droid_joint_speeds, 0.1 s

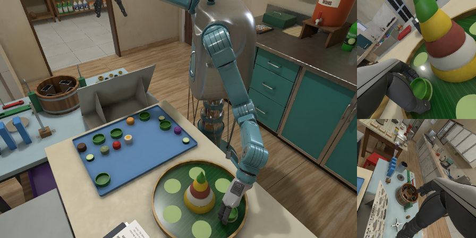R joints 114 0 -62 75 63 -110 66, 504 35 479, 0 0 -100, 100 0 0, 96, tips 15 -12 123, 21 106 124, 4 106 125. L joints -20 20 86 87 44 -69 -26, 57 723 26, 1 1 -100, -59 -81 -1, 61, tips 15 -9 124, 21 -85 125, 4 -86 125. Torso joints 325. Base. Camera 240 1146 813, -2 -76 -65, -100 3 0

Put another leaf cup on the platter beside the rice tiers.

[-0.02, 0.01, 0.00, 0.02, 0.00, 0.00, 0.01, 0.00, 0.000, 0.000, 0.000, 0.000, 0.000, 0.000, 0.000, 0.000, 0.000, -0.03, 0.03, 0.10, 0.22, -0.01, -0.24, 0.11, 0.35, 0.000, 0.000, 0.000, 0.000, 0.000, 0.000, 0.000, 0.000, 0.000, 0.006, 0.000, 0.000, 0.00]
